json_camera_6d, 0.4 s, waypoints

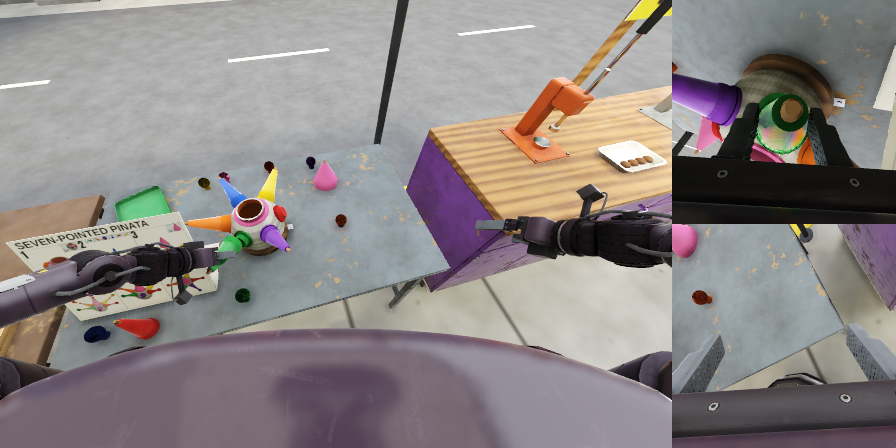R 399 20 544, -26 -3 96, 92 28 26, 110. L -336 93 668, 28 3 96, -95 16 27, 44. Base. Head 0 57. Camera 1559, 0 -54 -84
{"right": {"position": [0.399, 0.020, 0.544], "rotation": [0.281, -0.958, 0.051, 0.923, 0.284, 0.258], "gripper": 0.110}, "left": {"position": [-0.336, 0.093, 0.668], "rotation": [0.143, 0.987, -0.071, -0.949, 0.157, 0.273], "gripper": 0.044}, "base": [0.000, 0.000, 0.000], "head": [-0.002, 1.002]}

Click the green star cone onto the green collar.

{"right": {"position": [0.399, 0.020, 0.545], "rotation": [0.282, -0.958, 0.051, 0.923, 0.285, 0.260], "gripper": 0.110}, "left": {"position": [-0.338, 0.103, 0.685], "rotation": [-0.021, 0.999, -0.026, -0.956, -0.013, 0.293], "gripper": 0.040}, "base": [0.000, 0.000, 0.000], "head": [-0.001, 1.001]}
